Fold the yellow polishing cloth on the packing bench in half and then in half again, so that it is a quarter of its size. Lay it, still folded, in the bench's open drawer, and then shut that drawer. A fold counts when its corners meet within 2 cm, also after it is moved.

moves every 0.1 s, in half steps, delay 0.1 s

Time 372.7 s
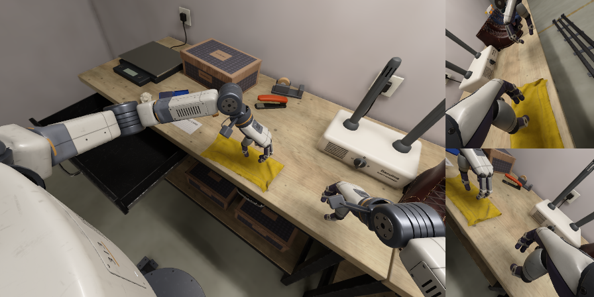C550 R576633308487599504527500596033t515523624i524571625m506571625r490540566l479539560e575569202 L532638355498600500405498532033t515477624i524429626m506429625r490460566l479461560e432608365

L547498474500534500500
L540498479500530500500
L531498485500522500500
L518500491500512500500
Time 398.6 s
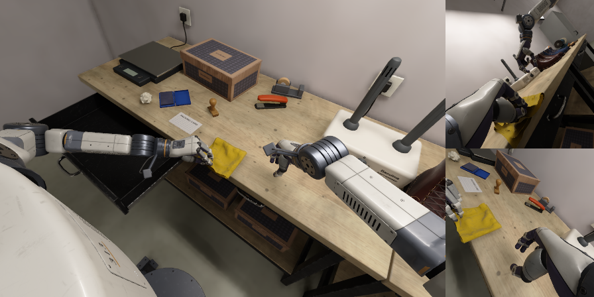C550 R545631339486599501509500600033t515523624i524571625m506571625r490540566l479539560e577565238 L493647355570571503429570497000t515460625i524451625m506451626r490460561l479460555e361618351

Ll500500498
L498496502r500499497l500499498
L495494503l500499498
L491494506
L488496508r500499499l500499499
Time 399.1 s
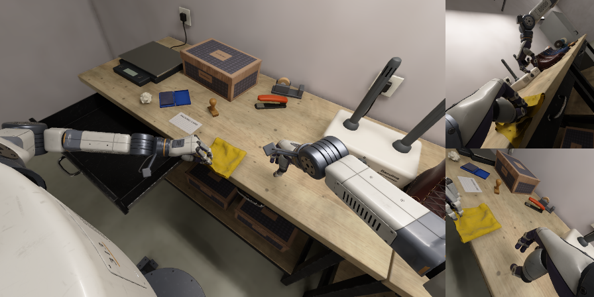C550 R545631339486599501509500600033t515523624i524571625m506571625r490540566l479539560e577565238 L492646356570571503429570497000t515460625i524451625m506451626r490459557l479459552e360618351

L486498510
L486500510r499498499
L488502510
L488502510
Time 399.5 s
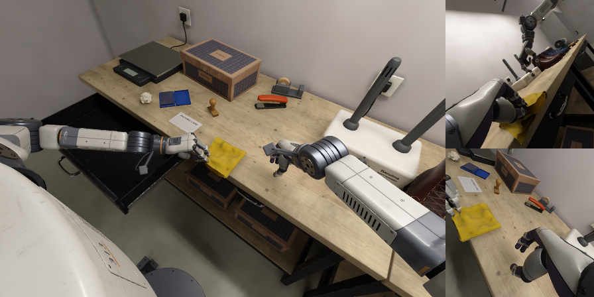C550 R545631339486599501509500600033t515523624i524571625m506571625r490540566l479539560e577565238 L489645358570571503429570497000t515460625i524451625m506451626r490458556l478459551e358615352

L488502508
L493502507
L497502504
hold
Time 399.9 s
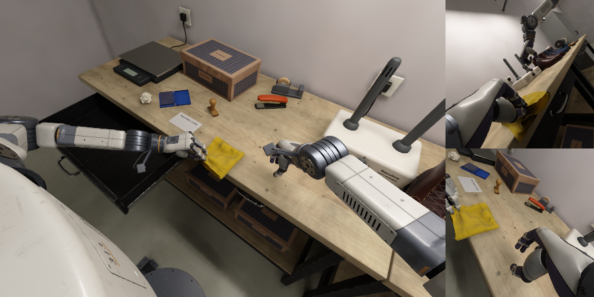C550 R545630339486599501509500600033t515523624i524571625m506571625r490540566l479539560e577565238 L487646359570571503429570497000t515460625i524451625m506451626r490457556l478459551e357613352

hold
hold
R483502513500492498500
R466504530501482496500
R449506548501472494500
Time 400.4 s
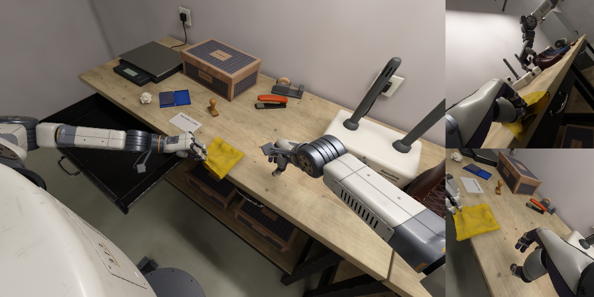C550 R543631341486599501505500600033t515523624i524571625m506571625r490540566l479539560e577566239 L487646359570571503429570497000t515460625i524451625m506451626r490457556l478459551e357613352

R438506560501466492500e480502576
R429508565503462492500e475502581
R430508563503462492500e469506584
R430508563503464492500
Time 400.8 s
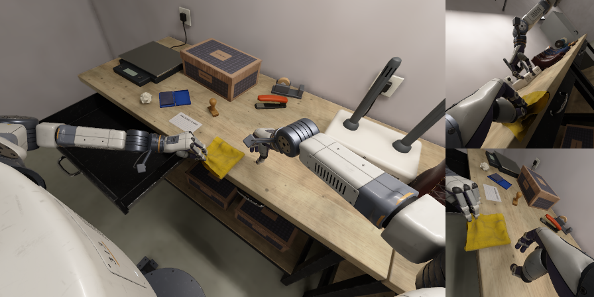C550 R530632353491600499480499598033t515523624i524571625m506571625r490540566l479539560e573566254 L487646359570571503429570497000t515460625i524451625m506451626r490457556l478459551e357613352

R432508563504464491500
R432506563504464491500
R432510563503464492500
R434520559501474494500e446522574
